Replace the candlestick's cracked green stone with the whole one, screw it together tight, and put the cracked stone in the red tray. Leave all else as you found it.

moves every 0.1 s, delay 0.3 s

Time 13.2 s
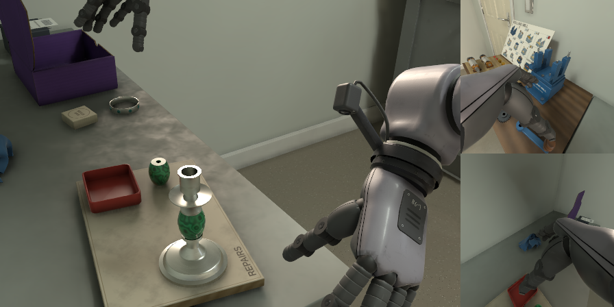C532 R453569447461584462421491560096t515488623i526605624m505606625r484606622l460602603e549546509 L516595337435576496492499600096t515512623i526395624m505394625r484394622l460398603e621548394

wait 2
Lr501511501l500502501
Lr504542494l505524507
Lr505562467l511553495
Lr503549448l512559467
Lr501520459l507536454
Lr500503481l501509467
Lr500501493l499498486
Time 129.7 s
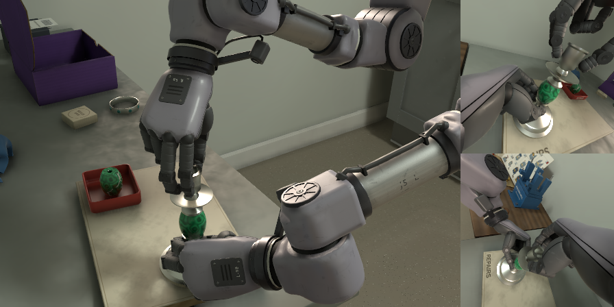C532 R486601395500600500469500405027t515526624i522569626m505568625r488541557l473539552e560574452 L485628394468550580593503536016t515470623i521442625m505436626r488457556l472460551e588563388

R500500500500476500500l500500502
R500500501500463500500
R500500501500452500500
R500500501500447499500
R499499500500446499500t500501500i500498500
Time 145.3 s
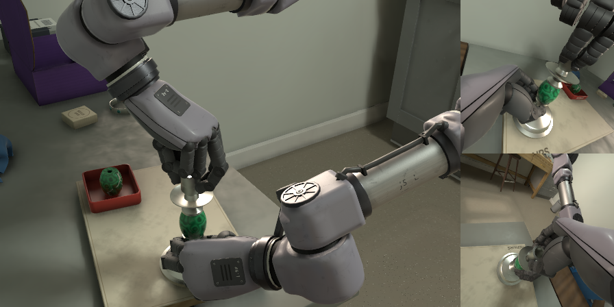C532 R486601395500600500595500469022t515529623i522566625m505565624r489540563l473538557e528541441 L485628394468550580593503536016t515471624i521442625m505436626r488457556l472460551e588563388

R501501500500552500500t502515495i499493498l500501498
R501501500499555500500t502517495i499491498m500494498r500501497l500501498
R501501500499555500500m500493498l500501498
R501500500499547500500t502519494i499490497m500492497r500501498
R500500500500534500500t502518494l500501499
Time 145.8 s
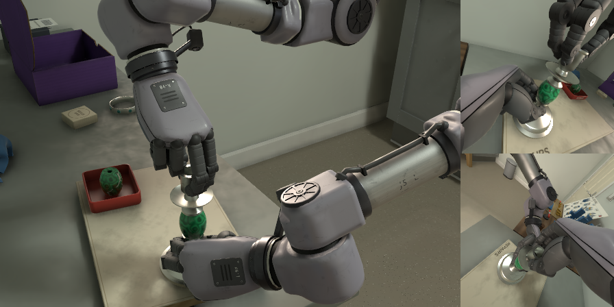C532 R486601395500600501544501410021t515529624i522566625m505565624r488541559l473538554e541564452 L485628394468550580593503536016t515470624i521442625m505436626r488457556l472460551e588563388

R500500499500521501500t501509498i500495499m500496499
R500500499500511501500t501500500i500501500m500501500r500499501l500500501
Rt501500500l500499501
R500501500501501500500t501500500i500501500m500501500
Ri500501500m500501500 Lt503474490
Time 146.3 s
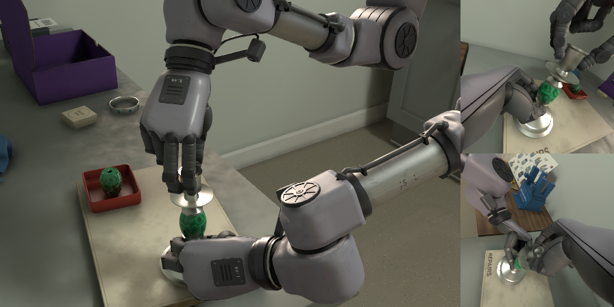C532 R486601395500600500472500404021t514529624i522566625m505565624r488542556l472540551e559574453 L485628394468550580593503536016t515470624i521442625m505436626r488457556l472460551e588563388

R501501500500500500500t500499500i500502500m500502500
Rt500495499i500505500m500505500r500500501l500500501
Rt500494499r500499505l500499503
Rt500495500m500504501r500499505l500499505
R500500500500492500500t500498501r500499506l500499505
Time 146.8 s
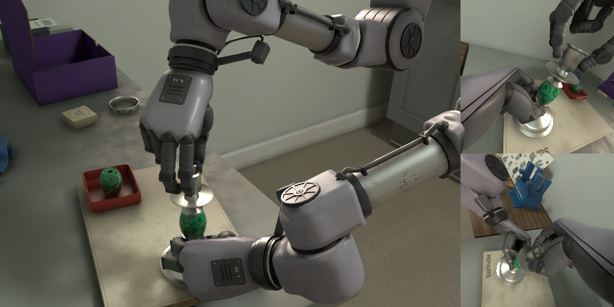C532 R486601395500600500469500405026t515527624i522568625m505567624r488541557l473539552e560574452 L485628394468550580593502536016t515470624i521442625m505436626r488457556l472460551e588563388

R500500500500479500500r500500504
R500500501500465500500m500501500r500500503l500500502
R500500501500454500500
R500500501500447500500
R500500501500445499500t500501500i500501500
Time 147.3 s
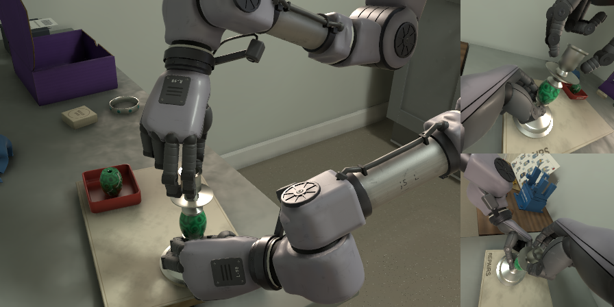C532 R486601395500600500483500402037t515521624i523572625m505572625r489540564l473537558e557573453 L485628394468550580593502536016t515470624i521442625m505436626r488457556l472460551e588563388

R500499501500447499500t500504500i500497500m500496500
R500499500500451499500t500505500m500495500
R501499499500457499500t500505500i500496500m500495500
R501499500500469500500t500505500i500496500m500495500
R501499501500480500500i500496500
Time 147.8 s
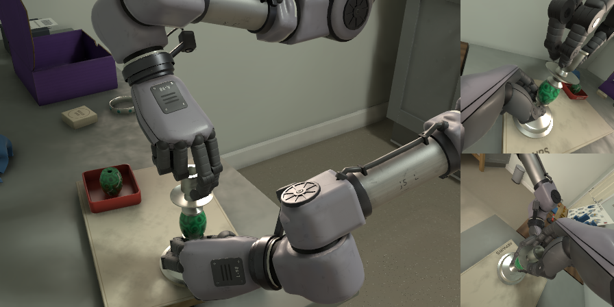C532 R485601395500600500568500427035t515522624i523572625m505572625r489540566l473538559e536558449 L485628394468550580593502536016t515470624i521442625m505436626r488457556l472460551e588563388

R502500501501489500500i500496500
R501500500501498500500t501506498i500499500m500498499
R500501500500511500500t501515496i500496499m500495498r500500497l500500498
R500501501500524500500t502519494i500494498m500492497
R501501501500536500500i499493498r500500497l500500497
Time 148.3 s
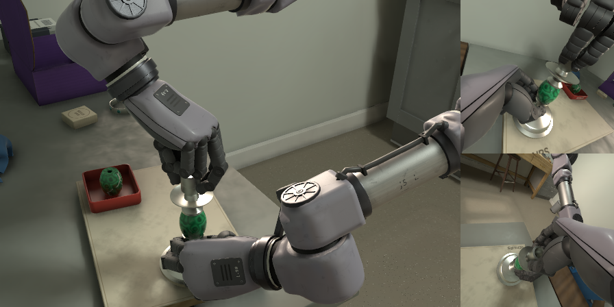C532 R486601395500600500596500471024t515527625i522567625m505566625r489540566l473538559e527538440 L485628394468550580593502536016t515471624i521442625m505436626r488457556l472460551e588563388

R501501500500544500500i499492498m500491497r500500497
R501501500500549500500l500500498
R502501500500553500500r500500497l500500498
R502501500499554500500t502516495m500492497r500501497l500500498
R501501500499553500500m500493497l500501498
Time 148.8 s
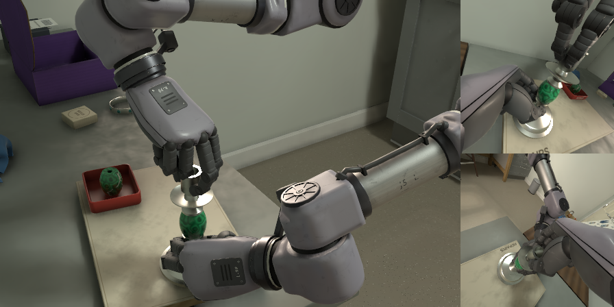C532 R485601395500600501571500429021t515530624i522566625m505565625r489540562l473538556e535556448 L485628394468550580593502536016t515470624i521442625m505436626r488457556l472460551e588563388

R501500500500543500500t502515496i500494499r500501498l500501498
R501500500500530501500t502512497i500495499m500495498
R500500499500518501500t501505499i500498499m500498499r500499500l500499500
Rt500499500i500500499m500499500r500499501l500499501
R500500500501491500500i500501500m500501500r500500501
